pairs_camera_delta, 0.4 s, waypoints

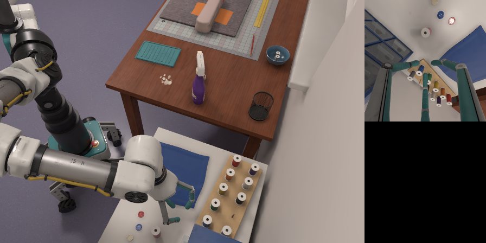R -9 264 843, 27 64 72, 17 -76 62, 37, tips 0 -25 199, 22 13 199, -22 13 200. Base. Camera 971, 1 -55 -84

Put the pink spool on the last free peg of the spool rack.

position x=-70 y=+40 z=-17 rotation rx=+6.1 ry=+16.0 rz=+24.7 grip=-1 thumb thumb_x=+0 thumb_y=+0 thumb_z=+0 index index_x=+0 index_y=+0 index_z=+0 middle middle_x=+0 middle_y=+0 middle_z=+0 | base forward=+0 left=+0 turn_left=+0.0
